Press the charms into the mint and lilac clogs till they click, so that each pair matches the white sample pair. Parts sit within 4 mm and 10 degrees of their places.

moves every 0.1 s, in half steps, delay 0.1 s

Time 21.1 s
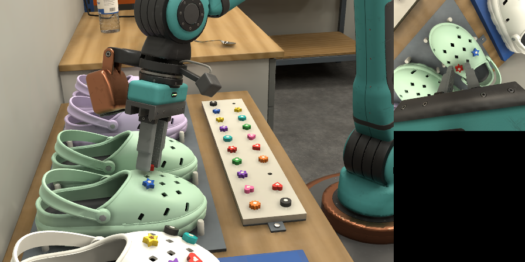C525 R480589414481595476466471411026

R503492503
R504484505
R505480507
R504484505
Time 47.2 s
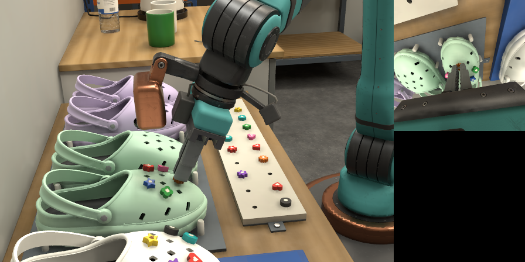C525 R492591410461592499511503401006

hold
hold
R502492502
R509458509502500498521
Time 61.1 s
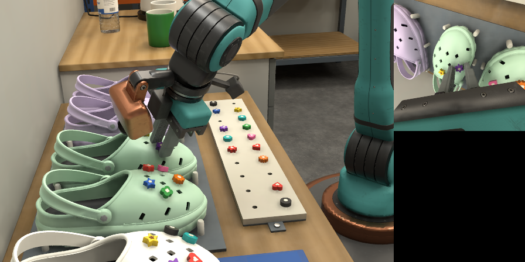C525 R483592436465589530547544424023

R508480498
hold
hold
hold
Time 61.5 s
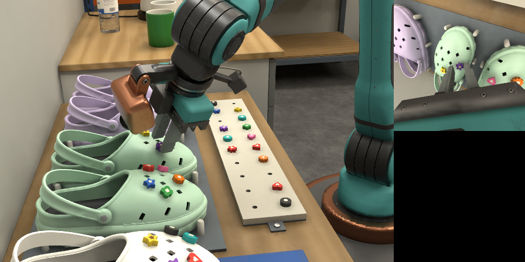C525 R484589436464589530547544424023

R502496501500500500485
hold
hold
hold
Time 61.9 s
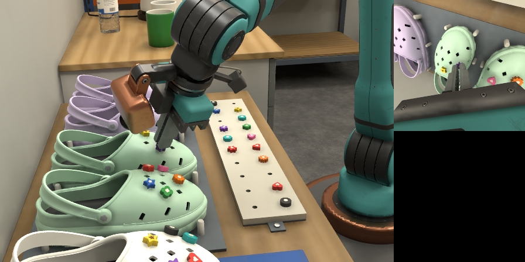C525 R484589436465589530547544424005

R502498501
R501504503
R498512503
R496524507
R496532507
R496534507
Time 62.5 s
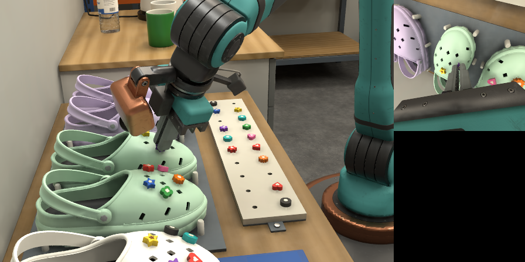C525 R483590436464589530547545424005

hold
R497534505499500497500
hold
hold
R503494499
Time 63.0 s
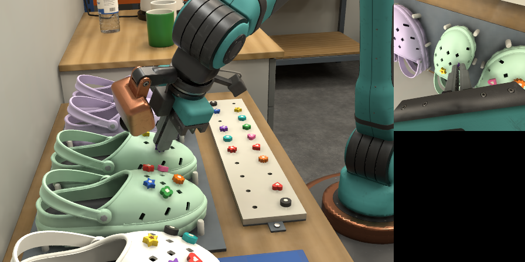C525 R483590436463588530547545424005

R516460493499498494522
R552452488498486487500
R597460485498472477500
R634494485494452465500
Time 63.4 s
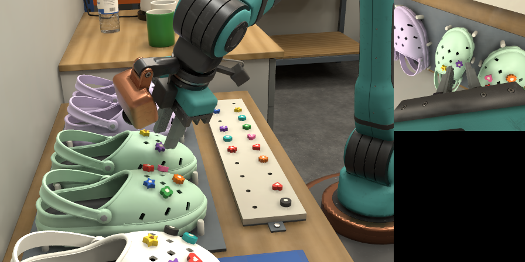C525 R487586434466590528552543426027

R650520483492436454500
R655536483487424451500
R655544482483420451500
R641556483481426458500
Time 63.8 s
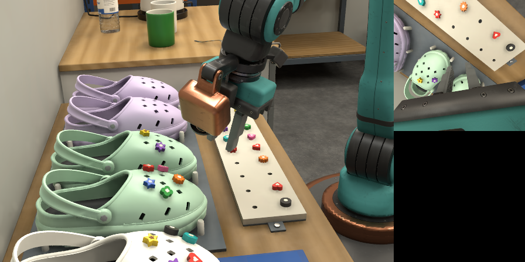C525 R512589431482597514584523450027

R620564488483438466500
R582562490487456477500
R546552495492472486500
R520532498
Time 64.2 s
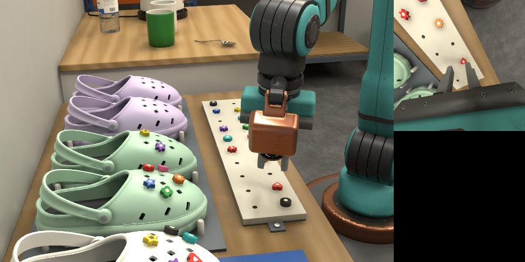C525 R531600429497600502598503481027

hold
R504502501498500498500
R502498502
hold
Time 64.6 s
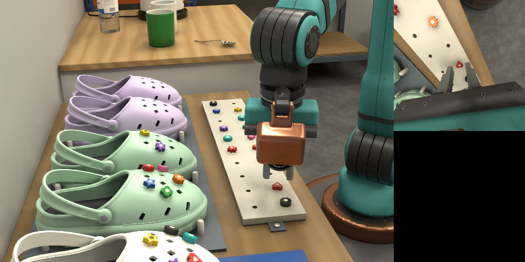C525 R532603429500600500599500485027

R500500502
R500516500
R500530500
R500530500500498500500
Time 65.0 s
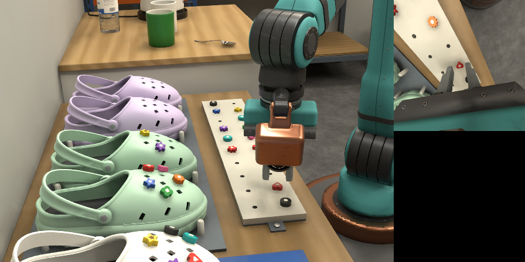C525 R532605429500600500599500485027

R502518500500498500473
R502504502
hold
hold
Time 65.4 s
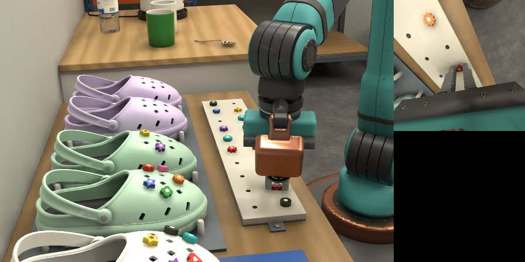C525 R532608429500600500599500486016

R502494502500502500500
R500474502500506502500
R496448503501516506500
R477418508504538514500
R455406512506562521500
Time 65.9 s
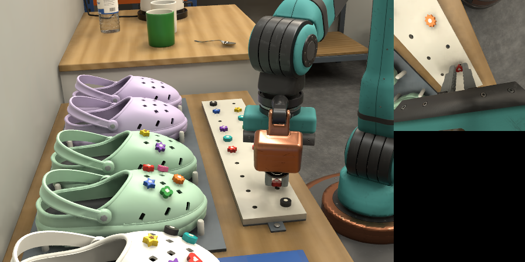C525 R531605429499600500598501482016

R432412516505578528500
R420432519503586533500
R412452521500586536500
R407466523497586538500
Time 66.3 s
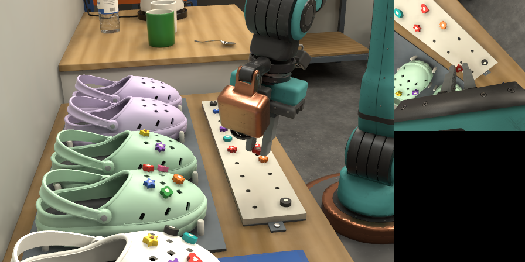C525 R522591431487599506582514445016

R404474524492586539500
R401482526489584541500
R400492526487576539500
R405502525488564536500
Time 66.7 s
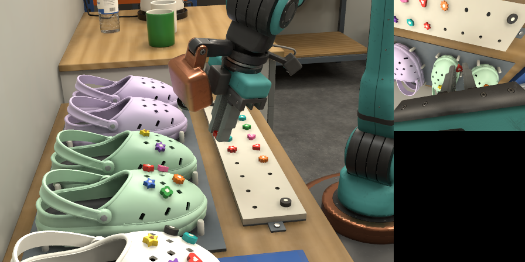C525 R505586435470595513540525412016

R426514524489546528500
R450522517494530519500
R477516512497516510500
hold
